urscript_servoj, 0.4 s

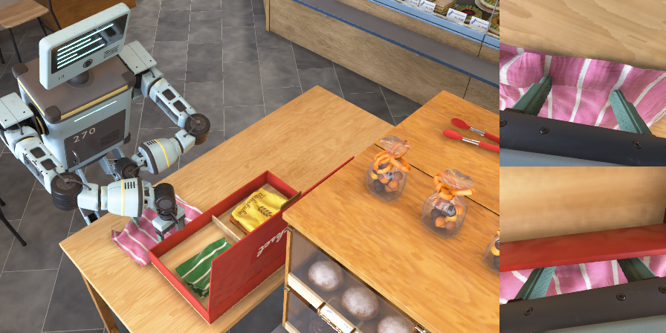R joints 103 5 -98 63 -97 78 54, 566 -12 27, 2 -2 -100, 11 -99 2, 83. L joints 91 11 -94 108 49 -92 104, 409 -23 25, 30 -1 -95, -10 99 -4, 82. Torso joints 434. Base. Camera 1583 -533 1433, -54 48 -69, 68 73 -2
servoj([1.8007, 0.0851, -1.7064, 1.0999, -1.6945, 1.3606, 0.9359]) # right
rq_move(63) # right
servoj([1.5878, 0.1942, -1.6345, 1.8900, 0.8534, -1.5978, 1.8096]) # left
rq_move(64) # left
set_torso([0.434])
set_base([0.000, 0.000, 0.0000])

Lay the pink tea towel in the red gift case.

servoj([1.7941, 0.0822, -1.7089, 1.0916, -1.6967, 1.3547, 0.9327]) # right
servoj([1.5836, 0.1929, -1.6376, 1.8810, 0.8484, -1.5900, 1.8049]) # left
